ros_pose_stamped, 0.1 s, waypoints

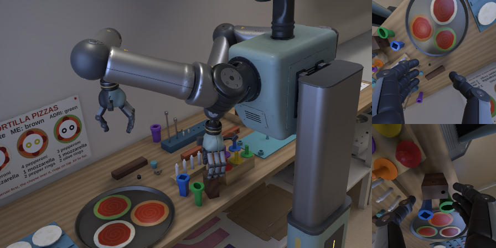R 265 121 117, 5 12 -99, -93 38 0, 77, tips 0 -48 145, 23 46 146, 0 46 147, -23 47 147. L 477 351 309, 0 -1 -100, 65 76 -1, 62, tips 0 41 144, 23 -39 146, 0 -39 147, -23 -39 147. Base. Camera -626 945 949, 68 -56 -47, -66 -75 -8
right_pose: {position: {x: 0.2647, y: 0.1210, z: 0.1170}, orientation: {x: -0.556, y: 0.829, z: 0.036, w: 0.052}}
right_gripper: {position: 0.0768}
right_thumb: {thumb_x: 0.0000, thumb_y: -0.0480, thumb_z: 0.1448}
right_index: {index_x: 0.0230, index_y: 0.0465, index_z: 0.1464}
right_middle: {middle_x: 0.0000, middle_y: 0.0465, middle_z: 0.1466}
right_ring: {ring_x: -0.0230, ring_y: 0.0466, ring_z: 0.1468}
left_pose: {position: {x: 0.4768, y: 0.3512, z: 0.3090}, orientation: {x: 0.344, y: 0.939, z: -0.005, w: 0.001}}
left_gripper: {position: 0.0620}
left_thumb: {thumb_x: 0.0000, thumb_y: 0.0409, thumb_z: 0.1445}
left_index: {index_x: 0.0230, index_y: -0.0387, index_z: 0.1463}
left_middle: {middle_x: 0.0000, middle_y: -0.0388, middle_z: 0.1466}
left_ring: {ring_x: -0.0230, ring_y: -0.0386, ring_z: 0.1467}
base: {forward: 0.0000, left: 0.0000, turn_left: 0.000}

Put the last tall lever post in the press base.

right_pose: {position: {x: 0.2632, y: 0.1223, z: 0.0890}, orientation: {x: -0.550, y: 0.833, z: 0.043, w: 0.052}}
right_gripper: {position: 0.0776}
right_thumb: {thumb_x: 0.0000, thumb_y: -0.0485, thumb_z: 0.1448}
right_index: {index_x: 0.0230, index_y: 0.0468, index_z: 0.1464}
right_middle: {middle_x: 0.0000, middle_y: 0.0468, middle_z: 0.1466}
left_gripper: {position: 0.0633}
left_thumb: {thumb_x: 0.0000, thumb_y: 0.0412, thumb_z: 0.1445}
left_index: {index_x: 0.0230, index_y: -0.0385, index_z: 0.1464}
left_middle: {middle_x: 0.0000, middle_y: -0.0387, middle_z: 0.1466}
left_ring: {ring_x: -0.0230, ring_y: -0.0390, ring_z: 0.1467}
base: {forward: 0.0000, left: -0.0001, turn_left: 0.000}
